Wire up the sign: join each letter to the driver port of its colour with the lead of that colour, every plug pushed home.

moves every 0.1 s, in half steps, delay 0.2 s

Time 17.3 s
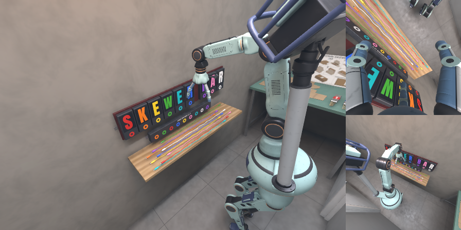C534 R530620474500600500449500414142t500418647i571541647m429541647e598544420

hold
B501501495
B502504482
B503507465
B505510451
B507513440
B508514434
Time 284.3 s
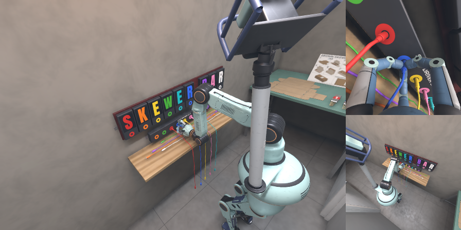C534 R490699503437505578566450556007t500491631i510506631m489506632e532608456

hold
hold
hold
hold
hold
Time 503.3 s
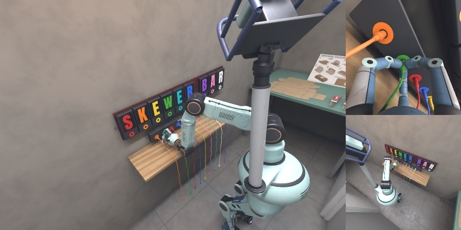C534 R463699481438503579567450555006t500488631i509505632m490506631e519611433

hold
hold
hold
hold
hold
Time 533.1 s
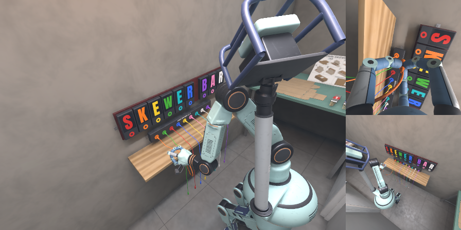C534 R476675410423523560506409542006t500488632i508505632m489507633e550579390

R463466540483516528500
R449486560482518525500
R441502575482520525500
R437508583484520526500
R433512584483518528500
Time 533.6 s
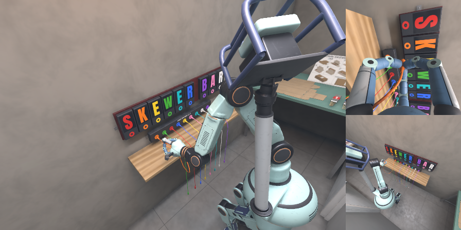C534 R467662420428514568536424554006t500488632i508505632m489507633e553577393

R434512582485516528500
R438510579487514526500
R445508572491510519500
R454506559494506513500
R469502537
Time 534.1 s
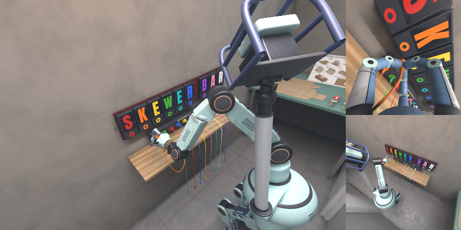C534 R450664443438507578562444555006t500488632i508505632m489507633e540589400

R482502521
R492500509
R497500504
hold
hold
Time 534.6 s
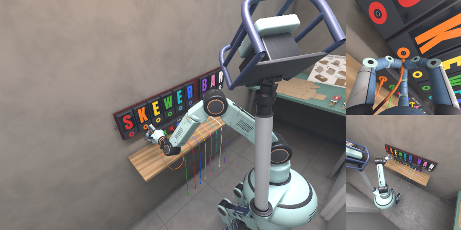C534 R443665453439506579567450555006t500488632i508505632m489507633e537594404

hold
hold
hold
hold
hold
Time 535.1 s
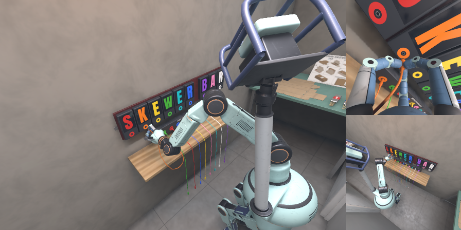C534 R443665453439506579567450555006t500488632i508505632m489507633e537594404

hold
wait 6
R495500505498500500500
R488498512t500524478i472484466m530482464
R483498517498498498500t500525477i472483465m531482463
R483498519
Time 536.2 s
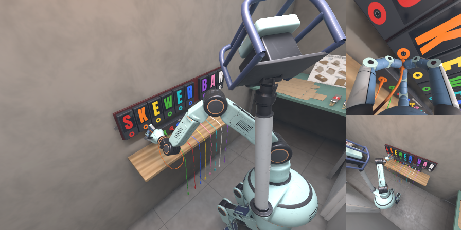C534 R442665453439506579567450555006t500488632i508505632m489507633e537594404

R483498519498498500500
R485500518i471483464m531482462
R487500518
R485500520
R482500521
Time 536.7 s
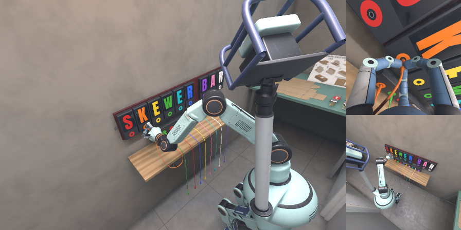C534 R438664458438508578566450557006t500489633i508505632m489507633e536595406

R482500521
R487500516
hold
hold
R495500505
R501500496
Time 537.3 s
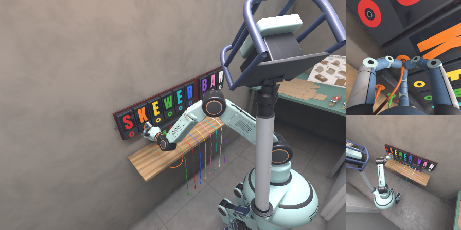C534 R437664459438508578565450557006t500489632i508505631m489507633e535596407

R503500494
hold
hold
Rt500514489i482490484m519488483
Rt500499500i499500500m501500500
Rt500498500i502501500m499501500
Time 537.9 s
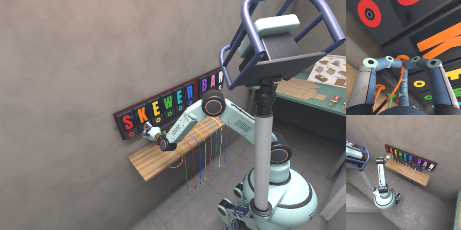C534 R437664459438508578566450557006t500489633i507505632m489507633e536596407

Rt500496500i504502500m496502500
Rt500490499i510506499m492504499
Rt500480501i520511501m480510499
Rt500482503i519510503m483509502
Ri513507503m489506502
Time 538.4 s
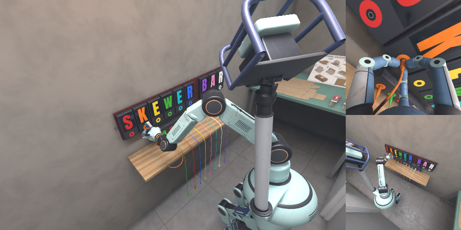C534 R437664458438508578566450557021t500480633i514509632m484510633e536596406

Ri505503502m497502502
hold
R503500496
R510500488
R523500473
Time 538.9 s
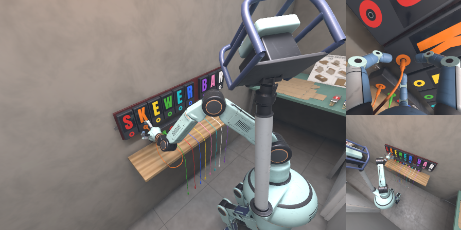C534 R437664458438508578566450557053t500465636i530517635m470518636e536596406

R536502457
R543508446501500496500
R549518437499496492500
R554528432500494488500
R557538428498492486500
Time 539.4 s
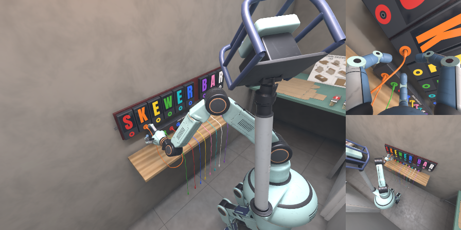C534 R446666448438509578564449557053t500465636i530517636m470518636e538592403

R557544424499488482500
R560546423501488480500
R559550427501488480500
R556556432501488480500
R551566448502488478500
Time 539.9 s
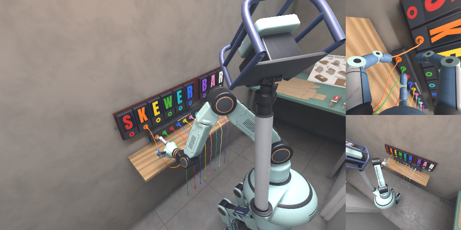C534 R462677427432519571549440563053t500465636i530517636m470518636e541587396

R548580465502490476500
R546588481502494476500
R544596489504496476500
R542596493504496476500
R541600495502496476500
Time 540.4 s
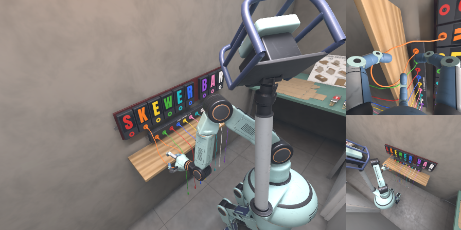C534 R475698416432532566530430565053t500465636i530517636m470518636e536592390

R541598495502496478500
R541598495502496478500
R544598493500498478500
R544598493499498480500
R542596493501496482500
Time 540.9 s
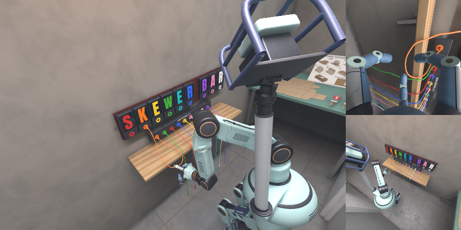C534 R487726414437544564512424564053t500465636i530517636m470518636e524609387

R539596494501496482500
R541598495501498484500
R542596493501498484500
R544600493498498486500
R541596495498498488500
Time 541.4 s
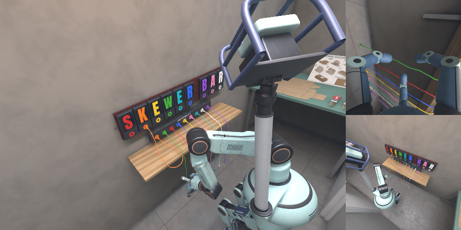C534 R498750413443552563499422563053t500465636i530517636m470518636e515632385

R541600495500498488500
R537598496500498488500
R525596506496498487500
R511596518495498483500
R499598530493496479500
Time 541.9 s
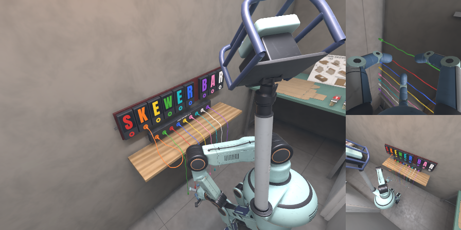C534 R510780411449559562487423563053t500465636i530517636m470518636e512659383

R487596538490492474500
R481594543490488474500
R480594545492486476500
R483592544491484480500
R483590542491482480500
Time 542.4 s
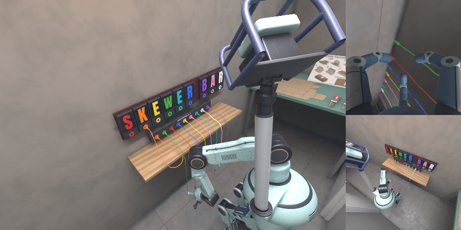C534 R509805420459571556470431565053t500465636i530517636m470518636e515676398

R486574536492482485500
R490550525495488491500
R494528513499492496500
R497510504
R500502500
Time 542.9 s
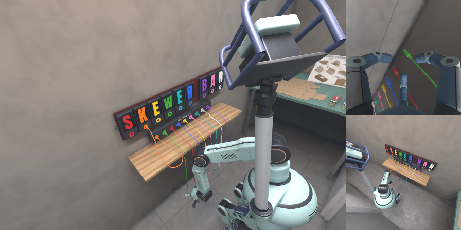C534 R505827430463581546450441563053t500465636i530517636m470518636e522689411

hold
hold
R493502507t500506497i496497497m504497497
R485506516
R475512526i496498498m504498498
R470516535498500500500t500501499i496498499m503498499
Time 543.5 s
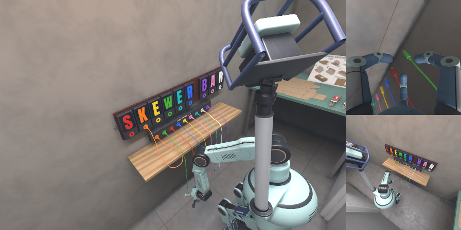C534 R503828431463581546449441562048t500468634i528516634m472516634e523691412

R474518532i496498500m504498500
R483520519t500501500m503498499
R490524511t500500499i496498498m505497498
R495526505t500511495i485491491m516491491
R497520504t500505498i495497497m505497497
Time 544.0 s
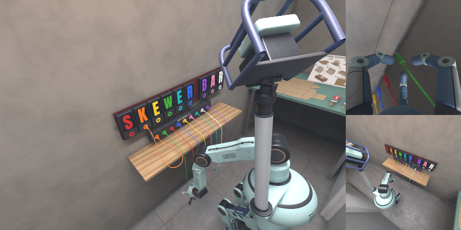C534 R497833438463581545449442563038t500471632i523513633m477513633e526695416

R498512502t500501501i504502502m496502502
R498506500t500496503
hold
Rt500499501
Ri501501501
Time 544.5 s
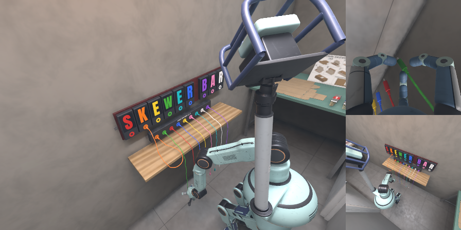C534 R497837439463581545449441563033t500475632i521512632m479512632e529699415

Rt500507500i496498500m504498500
Rt500506500i496498500
R500500498t500505500i496498500
Rt500503500i496498500m504498500
Ri496498500m504498500
Rt500503500i496498500m504498500
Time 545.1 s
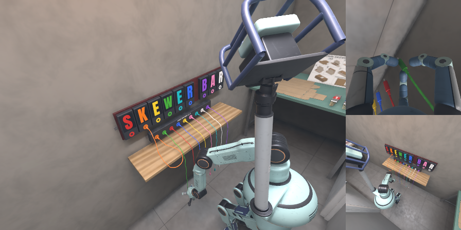C534 R497837439463581545449441563026t500480632i518511632m482511632e529699415

Rt500503500i496498500m504498500
Rt500504500i496498500m504498500
Rt500504500i496497500m504498500
R500498500t500504500i496497500m504498500
Rt500504500i501500500m499500500
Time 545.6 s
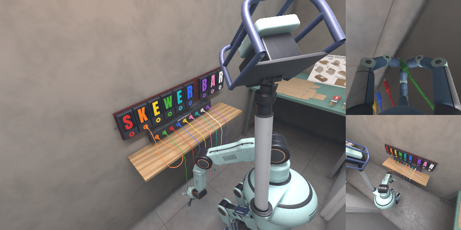C534 R497837439463581545449441563016t500484633i513508632m486508632e528699415

R500494500t500503498i495498497m505497497
R500492500t500509493i485492488m515492488
R500488500t500515487i478487479m522487479
R500486500t500516486i477487477m523488477
R500490500i477488479m523488479
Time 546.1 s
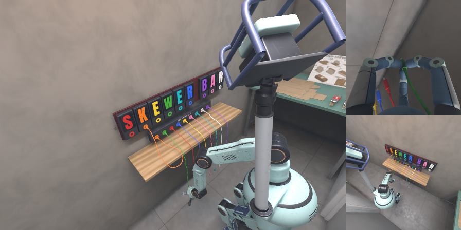C534 R497836439463581545449442563007t500489632i510506632m489506632e528698415

hold
hold
hold
hold
R502484498503498496500t500517485i476488476m524487476
R507464497508496491500t500518484i475487475m525487475
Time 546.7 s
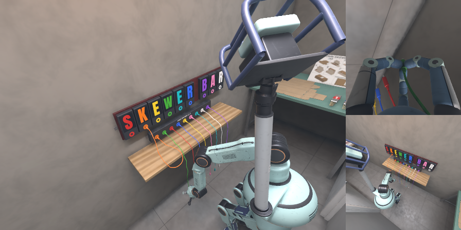C534 R497834439463581545449441563007t500489632i510505631m490505632e527696416

R511438496513492486500
R517418495515488480500
R520402491518484475500
R522398491520484475500
R522398491522484475500
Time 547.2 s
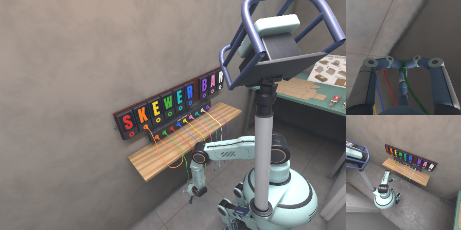C534 R499821438468581550439442555006t500489632i510505631m490505632e521684415

R522396491524484476500
R522396491524484476500
R520400491522484475500
R520398491525484474500
R522398491525484474500
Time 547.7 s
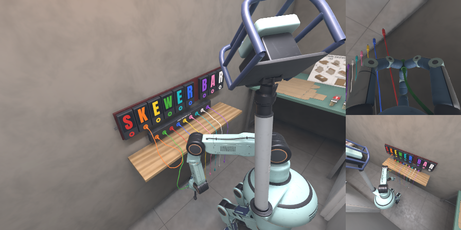C534 R505793436477576561420449532006t500489632i510505631m490505632e515659409

R522398491525486474500
R522398491524486476500
R522396491524486476500
R522396491525488474500
R519398493525488474500i475488475
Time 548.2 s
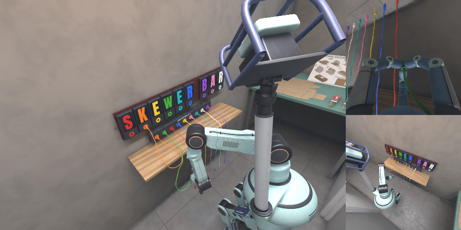C534 R511768434483567572408464511006t500489632i510505631m490505632e515637400

R517402497524488476500
R510402504522484475500
R503404509522482477500t500520483i474486473m526485473
R500406514522482477500
R497408516522480477500
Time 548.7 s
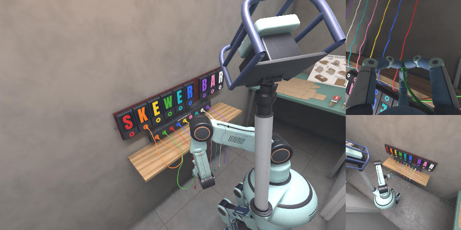C534 R516739432486554583401486493006t500489632i510505631m490506632e520617392

R495404517524480478500
R495402517524484478500
R497398518526486478500
R497396520526486480500
R495400519525488482500
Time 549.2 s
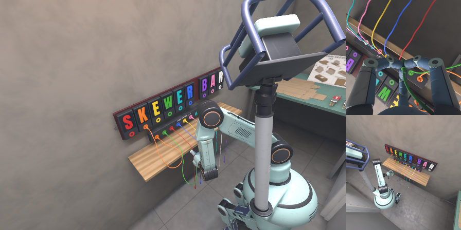C534 R515710437480539590405513473006t500489632i510505632m490506632e530599393

R495398519528490480500
R495396517529494483500
R495400519527496484500
R492410523525498484500
R487422528525496486500
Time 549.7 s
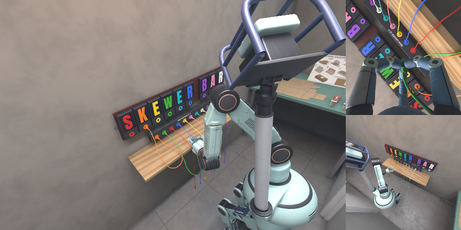C534 R514681442476521595412537469006t500489632i510505632m490506632e546583396

R475448538521488483500
R467474549517480481500
R462494559515476480500
R459504562515474480500
R457508562515474480500
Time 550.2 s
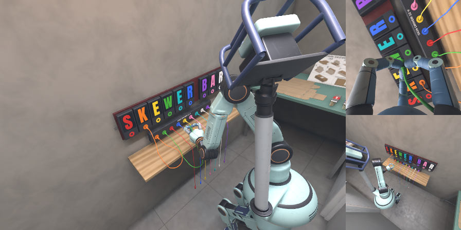C534 R509663452469506595423557471006t500489632i510505632m490506632e555577401

R457510562515472480500
R457508562515472482500
R457508562517474483500
R458510560519476483500
R458510558519478483500
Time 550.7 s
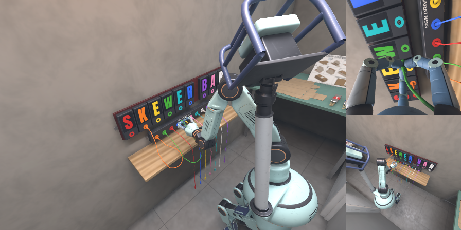C534 R498664467450500587441573466006t500489632i510505632m490506632e555580414

R461508554514482488500
R466504547507488493500
R474502534
R485502520500498498500
R492502509
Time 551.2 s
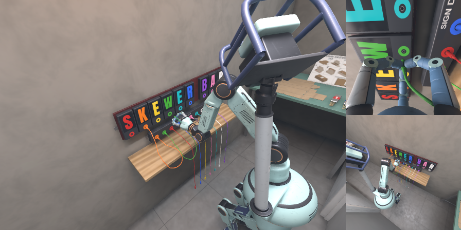C534 R485665484434495575458585469006t500489632i510505632m490506632e554586425

hold
hold
hold
R495500505496500497500t500523479i471484467m529484467
R490498511491500494500t500523478i470483466m530483466
R485496518487500492500i470483465m530483465
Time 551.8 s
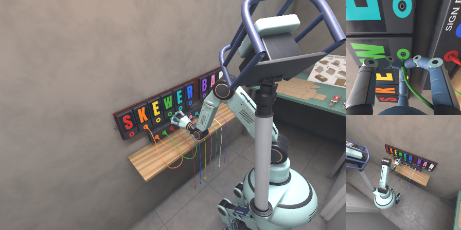C534 R483665486433496574459586469006t500489632i510505632m490506632e554587426

R480496521488500490500
R482498521491500492500t500524477
R485498520
R485498520
R482500523
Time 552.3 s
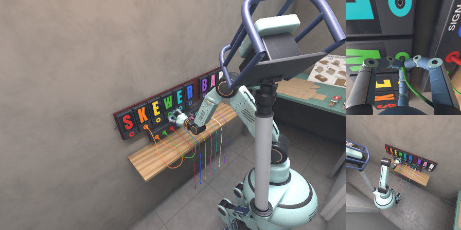C534 R479665491433507574465585461006t500490632i510505632m490505632e557584425

R482502521
R485502518
R485502518
hold
hold
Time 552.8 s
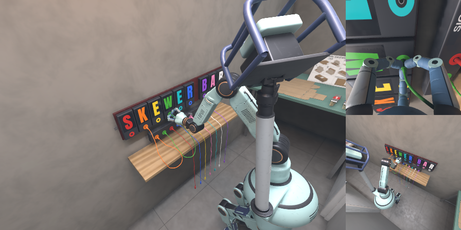C534 R478665493433507574465585460006t500490632i510505632m489506632e557585425

R495502507
R500502500
R502500498
hold
hold
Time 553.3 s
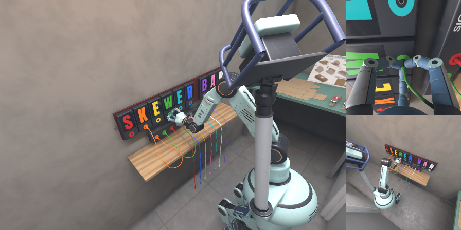C534 R478665493433507574465585460006t500490632i510505632m490506632e557584425

Rt500513490i481490484m519489484
Rt500499500i499500500m501500500
Rt500498500i501501500m499501500
Rt500496500i503502500m497502500
Rt500489500i508505500m492505500
Rt500479501i520512501m480512501
Rt500481503i518511503m482511503
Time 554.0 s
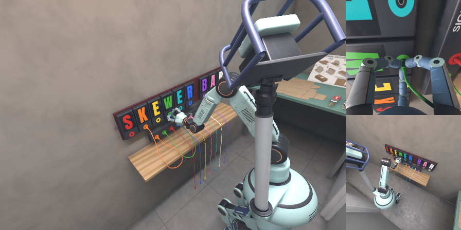C534 R478665493433507574465585460012t500486632i512507633m487507633e557584425

Ri511507502m489507502
Rt500496502m497502501
hold
R503500494
R510500488
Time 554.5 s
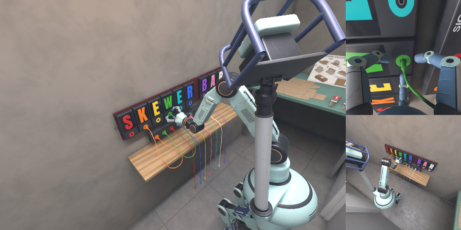C534 R478665493433507574465585460053t500465636i530517635m470518635e557584425

R523502473i500500501
R536502457498502500500
R543508446496506499500
R547518439492510497500
R549530435488516496500
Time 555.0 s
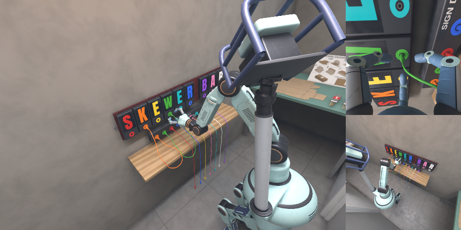C534 R484665485434508575465585460053t500466636i530517636m470518635e559582423

R551540436485522495500
R554548434485526493500
R554550432486528489500
R550552433486528487500
R545556435486524489500
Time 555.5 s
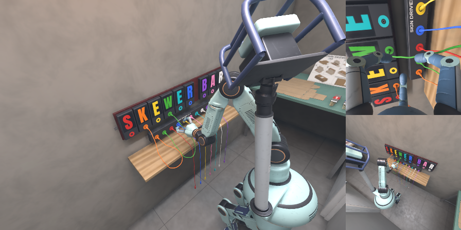C534 R497674470447519583462582457053t500466636i530517636m470518635e557579414

R539568436486520489500
R528578442483514493500
R517586444481508495500
R511590447480506497500
R509594449480506499500
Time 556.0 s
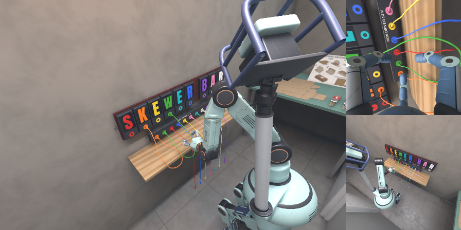C534 R509694451467536587460578452053t500466636i530517636m470518635e546584405

R509596449480508501500
R511596447482508501500
R511594447482508501500
R509592449484510501500
R508592451485510504500
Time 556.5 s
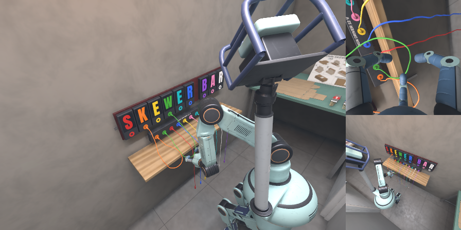C534 R512720436472550582456569443053t500466636i530517636m470518635e530600398

R509594449485510504500
R511594449485512506500
R510594451487514508500
R508594451487514508500
R506594463487514506500
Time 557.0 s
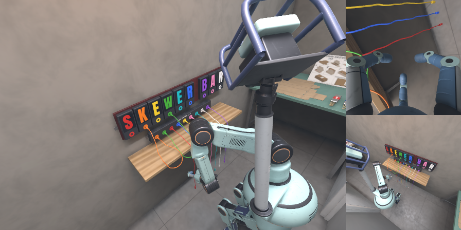C534 R515746422478560577447559439053t500466636i530517636m470518635e518621387

R505594485487518504500
R499598508487520504500
R495600530488520502500
R493600541486520502500
R493596543485520504500
